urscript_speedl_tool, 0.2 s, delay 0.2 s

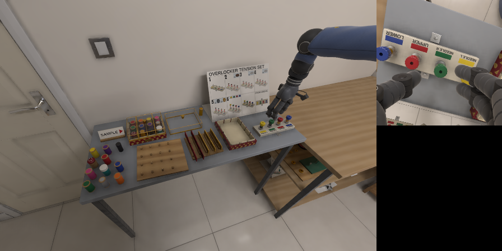R 478 531 652, -1 100 1, -86 -1 -52, 52, tips 0 -39 177, 15 33 178, -15 38 179. Base. Head 4 43. Camera 655, 0 69 72, 100 1 0

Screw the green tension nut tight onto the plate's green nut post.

speedl(in_tool([0.090, -0.003, -0.124, 0.00, 0.00, 0.00]), a=5)
rq_move(180)
set_thumb([0.000, 0.005, 0.001])
set_index([0.000, 0.000, 0.000])
set_middle([0.000, 0.000, 0.000])
set_base([0.000, 0.000, 0.00])
set_head([0.00, 0.00])
